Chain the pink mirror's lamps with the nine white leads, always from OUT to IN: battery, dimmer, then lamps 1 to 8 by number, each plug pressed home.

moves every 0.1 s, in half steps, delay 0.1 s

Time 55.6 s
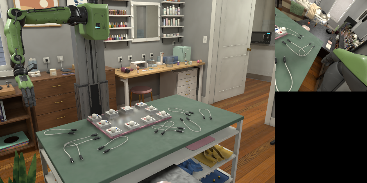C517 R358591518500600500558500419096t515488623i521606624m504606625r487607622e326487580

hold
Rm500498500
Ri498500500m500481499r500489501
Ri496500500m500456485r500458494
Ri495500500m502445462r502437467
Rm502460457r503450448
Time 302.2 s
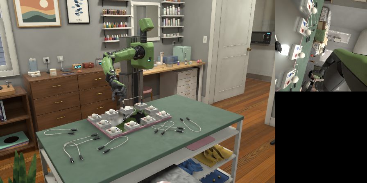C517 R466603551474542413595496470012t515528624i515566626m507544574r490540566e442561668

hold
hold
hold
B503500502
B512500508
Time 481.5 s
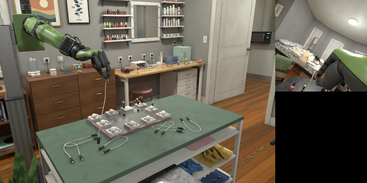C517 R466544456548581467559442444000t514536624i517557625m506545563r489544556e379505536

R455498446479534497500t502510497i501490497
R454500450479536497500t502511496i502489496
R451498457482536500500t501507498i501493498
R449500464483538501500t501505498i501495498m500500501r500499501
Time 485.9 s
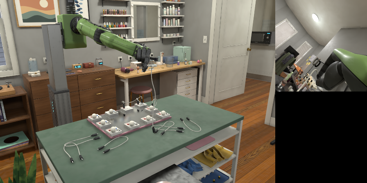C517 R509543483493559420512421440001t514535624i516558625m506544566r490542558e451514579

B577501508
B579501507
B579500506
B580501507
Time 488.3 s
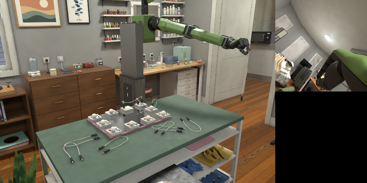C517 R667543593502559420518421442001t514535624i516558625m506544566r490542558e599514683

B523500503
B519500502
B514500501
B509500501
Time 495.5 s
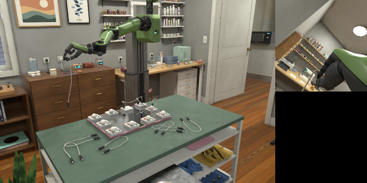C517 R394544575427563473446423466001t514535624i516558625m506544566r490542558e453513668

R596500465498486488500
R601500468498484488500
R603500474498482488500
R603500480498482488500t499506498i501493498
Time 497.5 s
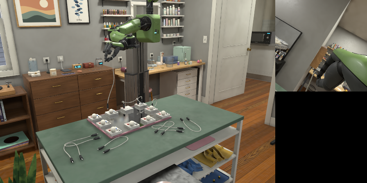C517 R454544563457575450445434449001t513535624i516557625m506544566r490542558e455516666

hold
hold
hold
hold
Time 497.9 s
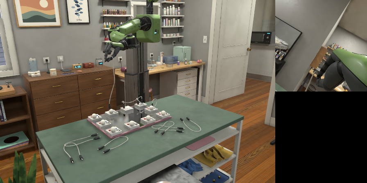C517 R454544563457575450445434449001t513535624i516557625m506544566r490542558e455516666

hold
hold
hold
hold
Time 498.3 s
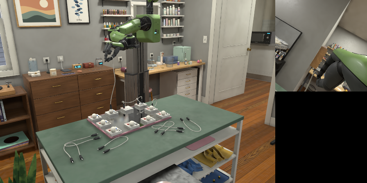C517 R454544563457575450445434449001t513535624i516557625m506544566r490542558e455516666

hold
Rt503506499
hold
hold
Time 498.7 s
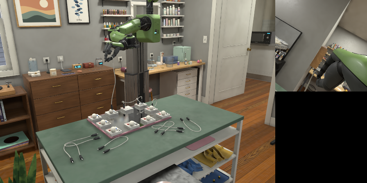C517 R454544563457575450445434449001t514535624i516557625m506544566r490542558e455516666

hold
Rt500507498
hold
hold
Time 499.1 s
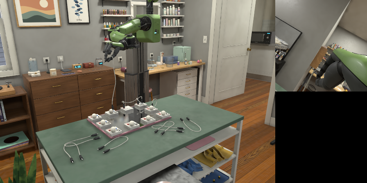C517 R454544563457575450445434449001t515535624i516557625m506544566r490542558e455516666

hold
hold
hold
hold
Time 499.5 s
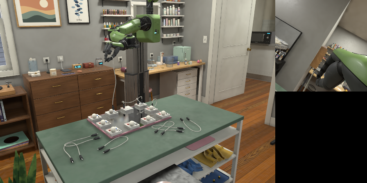C517 R454544563457575450445434449001t514535624i516557625m506544566r490542558e455516666

hold
hold
hold
hold
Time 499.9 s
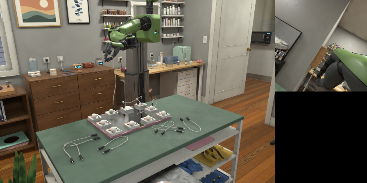C517 R454544563457575450445434449001t514535624i516557625m506544566r490542558e455516666

hold
hold
hold
hold
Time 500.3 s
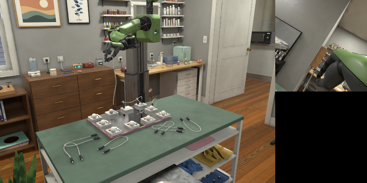C517 R454544563457575450445434449001t514535624i516557625m506544566r490542558e455516666

hold
hold
hold
hold
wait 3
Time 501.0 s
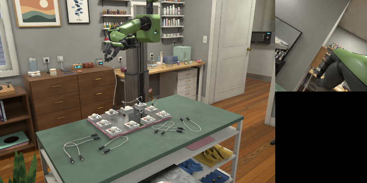C517 R454544563457575450445434449001t514535624i516557625m506544566r490542558e455516666

R504508499500498500500
R507518499500496497500
R513534500502492496500
R515546503505490496500
R522564508506486495500
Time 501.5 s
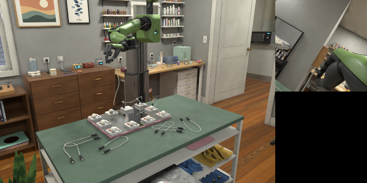C517 R456548562460576449445436447001t514535624i516557625m506544566r490542558e455517667

R530578511506484492500
R538586521508482491500
R543586527511480491500
R551580533511480491500
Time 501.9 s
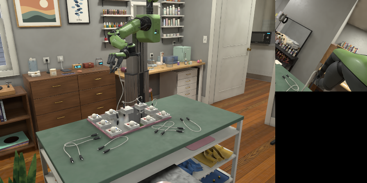C517 R461563565469581449448441438001t514535624i516557625m506544566r490542558e454522669

R558576538510480490500
R564570543510480487500
R567566546508480485500
R568562545509482482500
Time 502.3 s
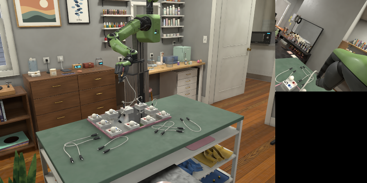C517 R473579573483586452454450427001t514535624i516557625m506544566r490542558e452527673

R568560545508482478500
R571560545508484475500
R573560544507484471500
R572558539507486468500
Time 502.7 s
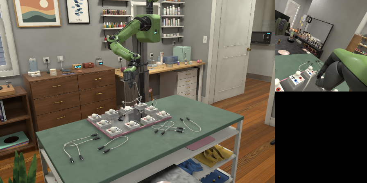C517 R488591582501590456457461418001t514535624i516557625m506544566r490542558e451533677

R566554536508490465500
R559556534506494464500
R552558532508496462500
R546564530509498464500
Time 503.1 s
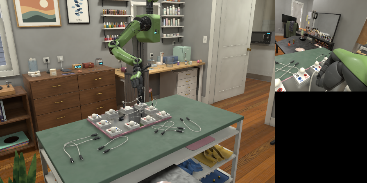C517 R502602589526589462456476414001t514535624i516557625m506544566r490542558e453542682

R537566529509502467500
R526556525508504472500
R518542519506504479500
R509522511
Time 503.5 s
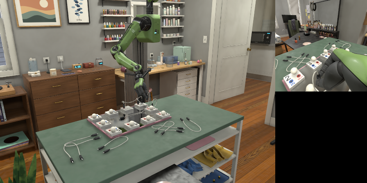C517 R511615595546582467451492413001t514535624i516557625m506544566r490542558e458552687

hold
hold
hold
R500500500
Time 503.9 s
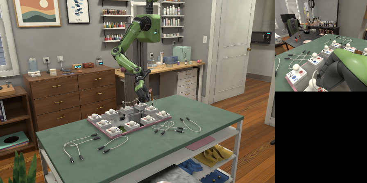C517 R512617596550581468451495413001t514535624i516557625m506544566r490542558e459554689

hold
hold
hold
hold
hold
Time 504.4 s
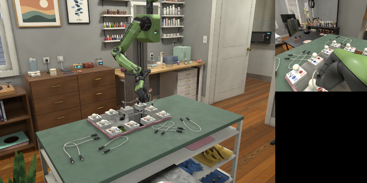C517 R512617596549581468451495413001t514535624i516557625m506544566r490542558e459554689

hold
R500508500503508500500
R499516498506518498500
R502522499509522498500
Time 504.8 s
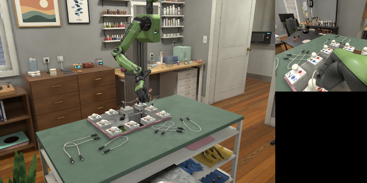C517 R512619596548581467448497415001t514535624i516557625m506544566r490542558e459554689

R503524500507520499500
R503530500506508501500
R500532500503496500500
R499528498500492500500
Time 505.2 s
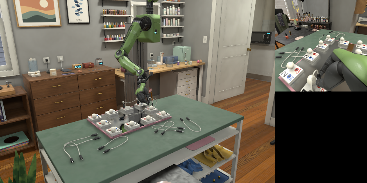C517 R513624596546582467440501420001t514535624i516557625m506544566r490542558e465559689

R498520501500494500500
R500510500
R500502500
hold
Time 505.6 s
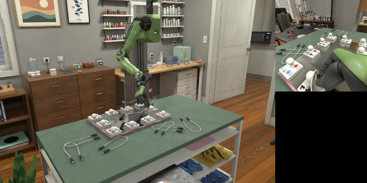C517 R512628596547582468442501418001t514535624i516557625m506544566r490542558e467561690

hold
hold
hold
hold
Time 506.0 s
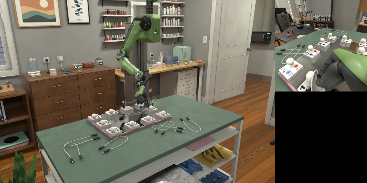C517 R512628596547582468442501418001t514535624i516557625m506544566r490542558e467561690

R499500498
hold
hold
hold
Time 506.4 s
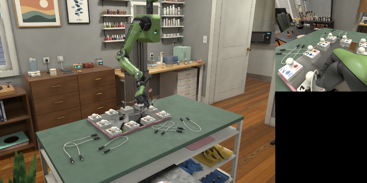C517 R512628596547582468442501418001t514535624i516557625m506544566r490542558e467561690

R503500500
R503500500500498500500
hold
hold
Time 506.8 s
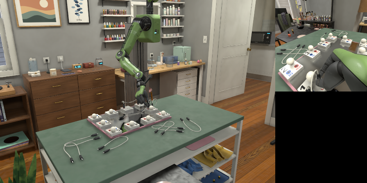C517 R513628596547582468443501418001t514535624i516557625m506544566r490542558e468561690

R500502500
hold
R501504502500498500500
R500504500
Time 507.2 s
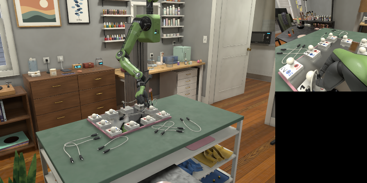C517 R513628596547582468443501418001t514535624i516557625m506544566r490542558e468561690

hold
Rt501503499
R501500502t501501500i500499500m500500499
Rt500500502i500500502m500499508r500499508
